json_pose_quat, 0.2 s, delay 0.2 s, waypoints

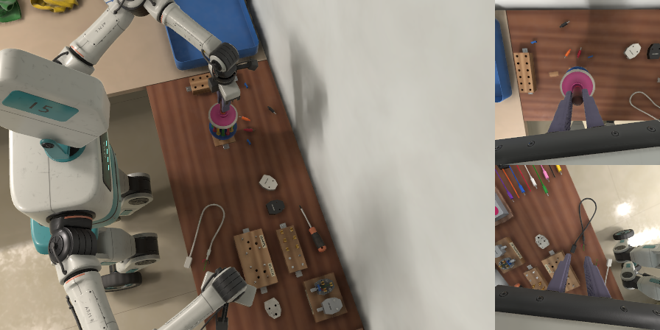R 410 -410 230, 0 1 -100, -88 48 0, 29. L 500 171 239, 0 0 -100, 24 -97 0, 22. Base. Camera 366 -513 1514, 12 34 -93, 98 -19 6
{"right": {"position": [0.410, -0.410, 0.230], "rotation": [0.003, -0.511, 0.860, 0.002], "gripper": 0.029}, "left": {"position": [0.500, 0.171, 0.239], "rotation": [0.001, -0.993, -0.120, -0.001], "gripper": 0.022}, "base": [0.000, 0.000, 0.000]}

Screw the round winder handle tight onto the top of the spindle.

{"right": {"position": [0.410, -0.410, 0.231]}, "left": {"position": [0.499, 0.171, 0.238], "rotation": [0.000, -0.946, 0.325, -0.001], "gripper": 0.000}}
